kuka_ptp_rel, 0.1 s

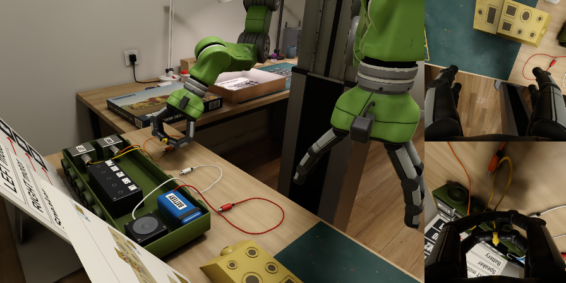R joints -30 -40 51 91 136 86 50, 451 -73 65, 56 -3 -83, -58 69 -42, 0, tips 18 -6 130, 18 5 130, -18 10 128, -18 -11 129. L joints 33 -40 91 63 63 -152 138, 365 383 168, 0 0 -100, 31 -95 0, 126, tips 18 74 147, 18 -74 147, -18 -74 147, -18 74 147. Torso joints 768. Base. Camera 721 554 420, -49 -74 -46, -83 55 0

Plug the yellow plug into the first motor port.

R: PTP_REL {A1 -1.25, A2 -0.18, A3 -1.25, A4 0.31, A5 -1.56, A6 -5.70, A7 -2.76}
R: GRIP(0.5)
